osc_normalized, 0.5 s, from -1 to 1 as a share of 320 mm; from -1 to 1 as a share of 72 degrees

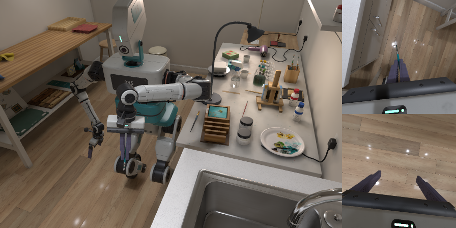R 49 -427 345, 0 -34 -94, -100 0 0, 128. L 549 163 965, 19 -8 -98, 38 -91 15, 6. Base. Camera 1115 543 1651, -76 -25 -60, -30 95 -2

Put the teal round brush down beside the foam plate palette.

[0.000, 0.000, 0.000, 0.000, 0.000, 0.000, -1.00, -0.372, 0.049, -0.063, -0.269, 0.101, 0.156, 1.00, 0.000, 0.000, 0.000]
